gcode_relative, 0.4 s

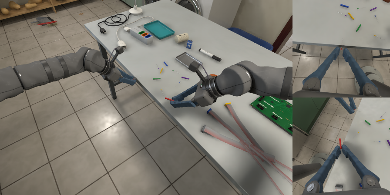R 526 8 67, 12 63 -77, 98 -18 0, 5. L 660 234 0, 46 -45 -77, -70 -71 0, 12. Camera 112 14 584, 61 16 -77, 25 -97 -1

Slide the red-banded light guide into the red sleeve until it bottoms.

T1 G91 G1 X0.0 Y0.0 Z0.0 A0.0 B0.0 C0.0 S0.2
T2 G91 G1 X0.0 Y0.0 Z0.0 A0.0 B0.1 C-0.1 S0.0
